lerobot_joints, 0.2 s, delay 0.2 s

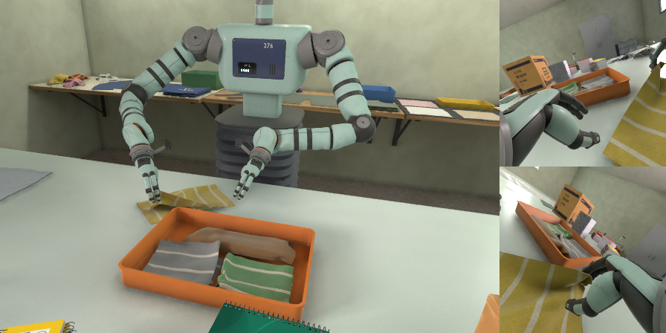R joints 33 48 -46 90 62 -29 24, 532 -172 55, 14 33 -94, 87 40 27, 36, tips 13 15 104, 18 64 105, 3 64 105. L joints 37 33 -74 109 4 -85 143, 438 32 54, 38 -39 -84, -91 -30 -27, 36, tips 13 -16 105, 18 -64 105, 3 -64 106. Torso joints 282. Base. Camera 1253 263 470, -90 -22 -37, -25 97 3
{"right_j1.pos": 32.7, "right_j2.pos": 47.7, "right_j3.pos": -45.7, "right_j4.pos": 89.9, "right_j5.pos": 61.6, "right_j6.pos": -29.3, "right_j7.pos": 23.6, "right_grip.pos": 45, "right_thumb_x.pos": 12.7, "right_thumb_y.pos": 15.2, "right_thumb_z.pos": 104.3, "right_index_x.pos": 18.2, "right_index_y.pos": 64.4, "right_index_z.pos": 105.4, "right_middle_x.pos": 3.5, "right_middle_y.pos": 64.2, "right_middle_z.pos": 104.9, "left_j1.pos": 37.3, "left_j2.pos": 32.7, "left_j3.pos": -74.0, "left_j4.pos": 108.7, "left_j5.pos": 3.9, "left_j6.pos": -84.8, "left_j7.pos": 143.5, "left_grip.pos": 44, "left_thumb_x.pos": 12.7, "left_thumb_y.pos": -15.5, "left_thumb_z.pos": 104.9, "left_index_x.pos": 17.8, "left_index_y.pos": -63.7, "left_index_z.pos": 105.5, "left_middle_x.pos": 3.3, "left_middle_y.pos": -63.8, "left_middle_z.pos": 105.9, "t1.pos": 282.2, "forward.pos": 0.0, "left.pos": 0.0, "turn_left.pos": 0.0}

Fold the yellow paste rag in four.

{"right_j1.pos": 34.7, "right_j2.pos": 49.3, "right_j3.pos": -45.1, "right_j4.pos": 92.6, "right_j5.pos": 63.2, "right_j6.pos": -34.8, "right_j7.pos": 27.8, "right_grip.pos": 49, "right_thumb_x.pos": 12.7, "right_thumb_y.pos": 13.2, "right_thumb_z.pos": 104.3, "right_index_x.pos": 18.1, "right_index_y.pos": 65.8, "right_index_z.pos": 105.4, "right_middle_x.pos": 3.6, "right_middle_y.pos": 65.8, "right_middle_z.pos": 104.9, "left_j1.pos": 40.7, "left_j2.pos": 35.3, "left_j3.pos": -72.9, "left_j4.pos": 112.7, "left_j5.pos": 11.8, "left_j6.pos": -86.0, "left_j7.pos": 139.2, "left_grip.pos": 49, "left_thumb_x.pos": 12.8, "left_thumb_y.pos": -13.3, "left_thumb_z.pos": 104.9, "left_index_x.pos": 17.7, "left_index_y.pos": -65.3, "left_index_z.pos": 105.4, "left_middle_x.pos": 3.3, "left_middle_y.pos": -65.7, "left_middle_z.pos": 105.8, "t1.pos": 281.4, "forward.pos": 0.0, "left.pos": 0.0, "turn_left.pos": 0.0}
